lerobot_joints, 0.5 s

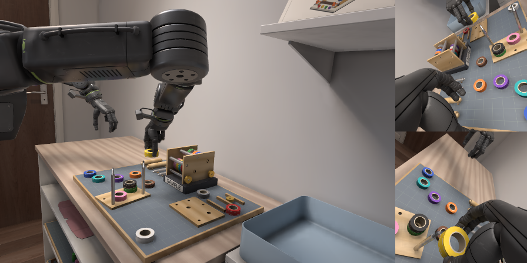R joints 104 49 -118 114 103 -34 -19, 459 -99 173, 0 0 -100, 28 96 0, 37, tips 13 14 105, 20 64 105, 6 63 105, -9 34 48, -18 34 44. L joints 112 72 -123 122 99 -40 -16, 440 214 191, 0 0 -100, -52 85 0, 53, tips 13 -6 105, 20 -71 105, 5 -72 105, -8 -34 55, -18 -33 50. Torso joints 729. Base. Camera 19 -768 401, 67 71 -20, 73 -68 6
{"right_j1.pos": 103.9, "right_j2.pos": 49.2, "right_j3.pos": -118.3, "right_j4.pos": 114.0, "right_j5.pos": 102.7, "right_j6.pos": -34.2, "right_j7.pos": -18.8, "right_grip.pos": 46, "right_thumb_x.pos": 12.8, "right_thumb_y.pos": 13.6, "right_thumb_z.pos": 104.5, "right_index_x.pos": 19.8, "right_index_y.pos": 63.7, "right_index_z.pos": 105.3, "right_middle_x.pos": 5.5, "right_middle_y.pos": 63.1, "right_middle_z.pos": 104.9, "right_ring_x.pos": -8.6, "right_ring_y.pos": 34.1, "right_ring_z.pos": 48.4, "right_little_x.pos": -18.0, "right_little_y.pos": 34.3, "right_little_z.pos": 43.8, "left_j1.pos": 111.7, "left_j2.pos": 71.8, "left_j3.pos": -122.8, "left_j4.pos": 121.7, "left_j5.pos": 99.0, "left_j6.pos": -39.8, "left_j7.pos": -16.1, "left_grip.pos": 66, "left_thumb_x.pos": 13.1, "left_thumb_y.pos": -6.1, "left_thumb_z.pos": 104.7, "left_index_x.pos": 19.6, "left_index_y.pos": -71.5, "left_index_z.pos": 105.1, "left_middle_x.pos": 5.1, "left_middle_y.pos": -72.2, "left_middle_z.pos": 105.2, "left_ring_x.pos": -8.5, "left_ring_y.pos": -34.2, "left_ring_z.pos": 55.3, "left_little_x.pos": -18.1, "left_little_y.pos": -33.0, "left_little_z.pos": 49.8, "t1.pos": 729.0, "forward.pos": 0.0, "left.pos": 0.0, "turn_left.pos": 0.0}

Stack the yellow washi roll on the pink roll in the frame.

{"right_j1.pos": 101.7, "right_j2.pos": 48.6, "right_j3.pos": -116.1, "right_j4.pos": 124.2, "right_j5.pos": 106.7, "right_j6.pos": -37.9, "right_j7.pos": -32.5, "right_grip.pos": 28, "right_thumb_x.pos": 13.6, "right_thumb_y.pos": 25.6, "right_thumb_z.pos": 102.7, "right_index_x.pos": 19.1, "right_index_y.pos": 56.7, "right_index_z.pos": 104.2, "right_middle_x.pos": 5.4, "right_middle_y.pos": 57.5, "right_middle_z.pos": 103.3, "right_ring_x.pos": -8.6, "right_ring_y.pos": 35.1, "right_ring_z.pos": 47.4, "right_little_x.pos": -18.0, "right_little_y.pos": 35.3, "right_little_z.pos": 42.9, "left_j1.pos": 111.6, "left_j2.pos": 71.7, "left_j3.pos": -122.8, "left_j4.pos": 121.6, "left_j5.pos": 99.0, "left_j6.pos": -39.8, "left_j7.pos": -16.1, "left_grip.pos": 66, "left_thumb_x.pos": 13.0, "left_thumb_y.pos": -6.1, "left_thumb_z.pos": 104.7, "left_index_x.pos": 19.6, "left_index_y.pos": -71.6, "left_index_z.pos": 105.0, "left_middle_x.pos": 5.1, "left_middle_y.pos": -72.4, "left_middle_z.pos": 105.4, "left_ring_x.pos": -8.5, "left_ring_y.pos": -34.2, "left_ring_z.pos": 55.5, "left_little_x.pos": -18.0, "left_little_y.pos": -33.0, "left_little_z.pos": 49.4, "t1.pos": 729.1, "forward.pos": 0.0, "left.pos": 0.0, "turn_left.pos": 0.0}
